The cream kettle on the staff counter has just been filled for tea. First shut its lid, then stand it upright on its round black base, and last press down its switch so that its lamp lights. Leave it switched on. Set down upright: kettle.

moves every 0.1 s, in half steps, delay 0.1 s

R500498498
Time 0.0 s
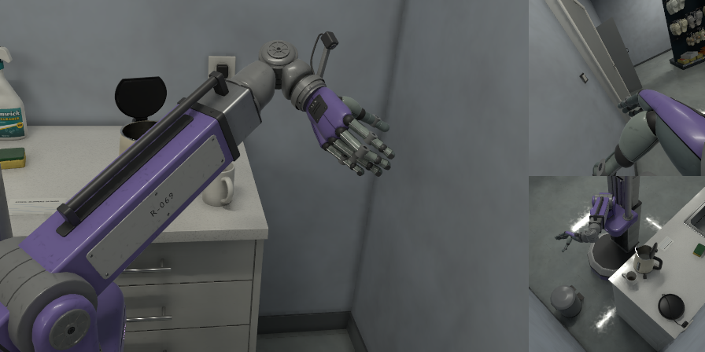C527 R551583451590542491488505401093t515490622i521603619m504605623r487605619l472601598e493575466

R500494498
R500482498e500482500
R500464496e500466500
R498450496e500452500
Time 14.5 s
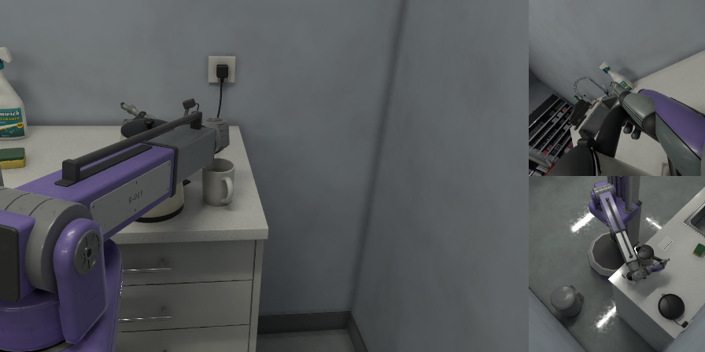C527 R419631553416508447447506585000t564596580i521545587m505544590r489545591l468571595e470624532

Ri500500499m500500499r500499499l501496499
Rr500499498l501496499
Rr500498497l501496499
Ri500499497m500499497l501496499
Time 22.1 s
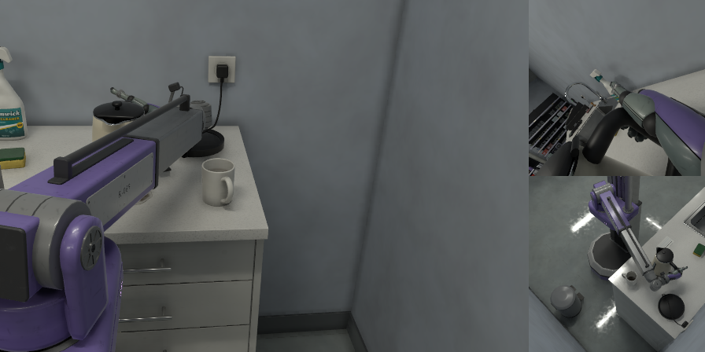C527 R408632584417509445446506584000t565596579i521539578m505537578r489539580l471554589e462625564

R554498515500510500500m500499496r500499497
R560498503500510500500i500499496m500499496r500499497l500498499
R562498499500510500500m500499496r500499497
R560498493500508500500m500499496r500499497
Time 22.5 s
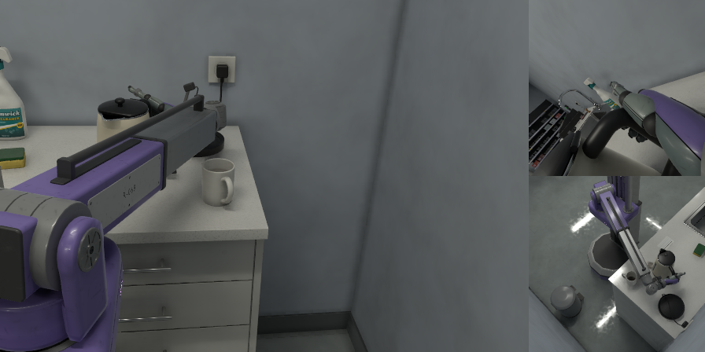C527 R417632587413508451451506587000t565596579i521539577m505537577r489538578l471553589e469625563

R560498489i500499496m500499496r500499497l501499499
R558498483r500499497l501499499
R558498481500498500500m500499496r500499497
R556498477500496500500i501499496r500499497l500498499
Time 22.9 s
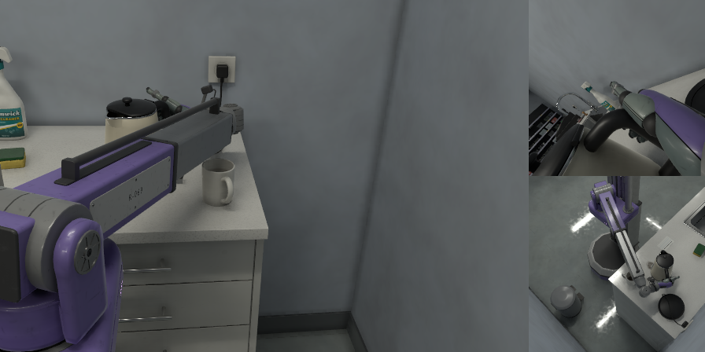C527 R429632586411508454455507589000t565596579i521539576m505536576r489537577l471551587e479625560

R556498475500494500500m500499496r500499497
R550498473500494500500r500499497
R542498475i500499496m500500496r500499497l500499499
R526498482502496500500m500500496r500499497l500499499
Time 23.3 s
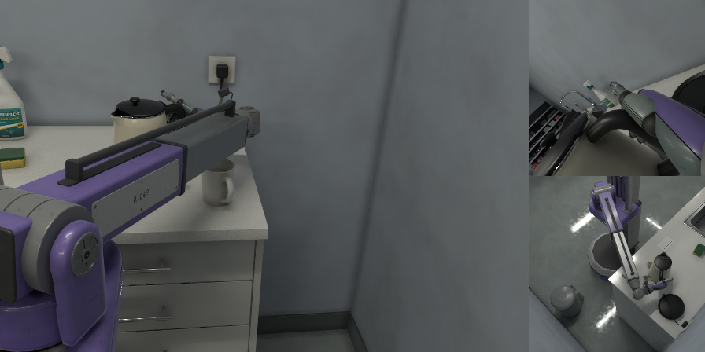C527 R439632581413508452452507588000t565596579i522538575m505535575r489537575l471549587e488625557

R512498490m500500496r500499497
Ri500499496m500500496r500499497l500499499
Rl500499499
Rr500499497
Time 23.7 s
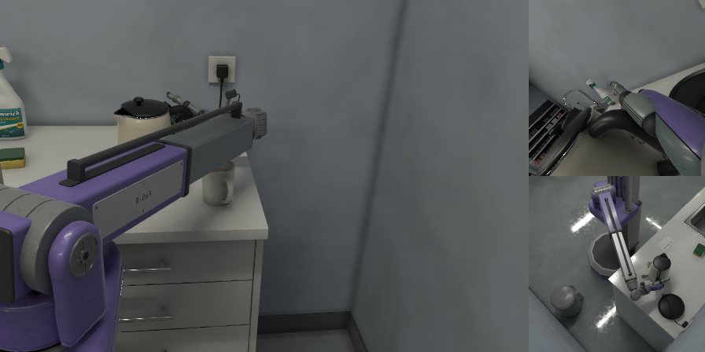C527 R442632579414508450451506587000t565596579i522537574m505535574r489536574l472548586e491626556

Ri500500498m500500497r500500498l500499499
Ri500502506m500502507r500502506l500502501
R504498498500502498500i500513520m500514523r500515522l499505504
R506498498i500520526m500524530r499521526l499507505
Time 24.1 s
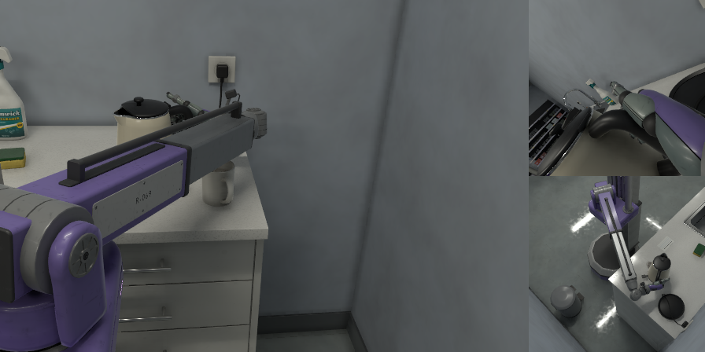C527 R442632579414508450451506587000t565596579i521538574m505536575r489536575l472547585e491626556

R508498496500504500500i500518520r499520521
R510498496500506500500m500512510
R514498492500508500500i501508505m500509505r500506503
R514498488500508500500
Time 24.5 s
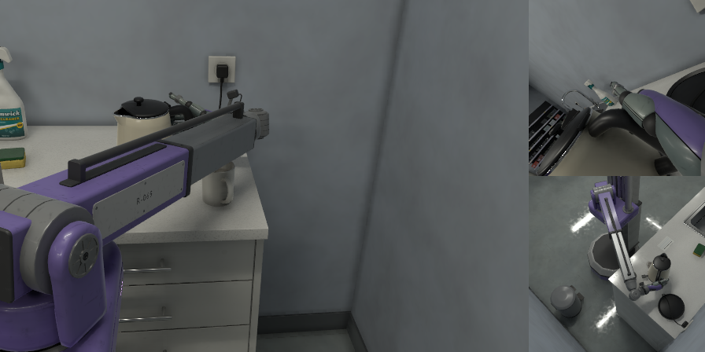C527 R444632579412509453454507588000t564596580i522557600m505558604r488558602l471554590e493625554

R514498484500508500500m500505503
R510498486500506500500i500502500
R508498488500504500500
R504498492
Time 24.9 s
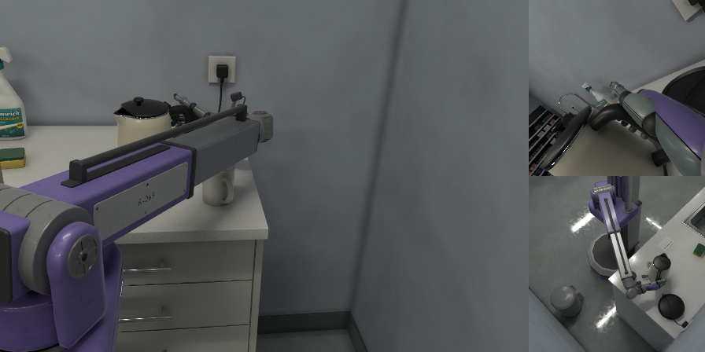C527 R447632577410509457458507590000t564596580i522562602m505564607r488560602l471555590e494625550

R502498494500502500500
Rl500500499
hold
Ri500498499m500498499r500498499
